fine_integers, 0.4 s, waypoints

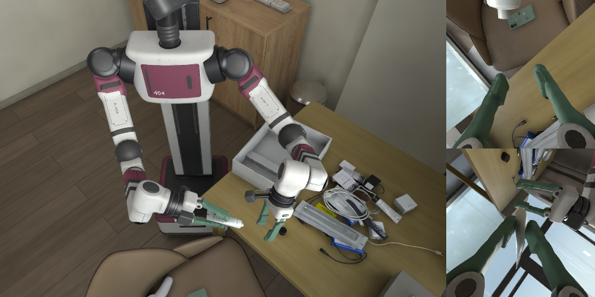R 535 156 190, 13 91 -38, -21 41 89, 14. L 538 282 131, 28 -24 -93, -94 -28 -21, 40. Camera 910 155 983, -62 1 -79, 1 100 0
53486,15573,18991,-1526,24344,15914,1372,53806,28192,13095,24288,-18771,5891,4045

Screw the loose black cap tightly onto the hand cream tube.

52428,13660,20397,-8254,19023,14931,910,50368,33801,7674,29268,-10350,2137,4045
